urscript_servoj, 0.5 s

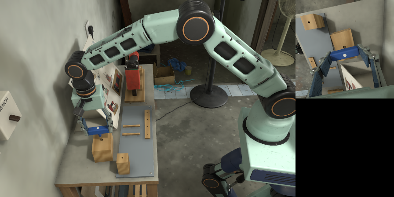R joints -8 44 -1 73 -1 65 -100, 620 69 134, -2 -2 -100, 96 29 -3, 75. Torso joints 329. Base. Camera 293 633 783, 17 -75 -64, -98 -19 -4
servoj([-0.1344, 0.7607, -0.0135, 1.2758, -0.0112, 1.1315, -1.7385])
rq_move(117)
set_torso([0.329])
set_base([0.000, 0.000, 0.0000])

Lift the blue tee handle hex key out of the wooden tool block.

servoj([-0.1469, 0.7621, -0.0349, 1.2763, 0.0048, 1.1293, -1.7488])
rq_move(135)
set_torso([0.383])
set_base([0.000, 0.000, -0.0002])
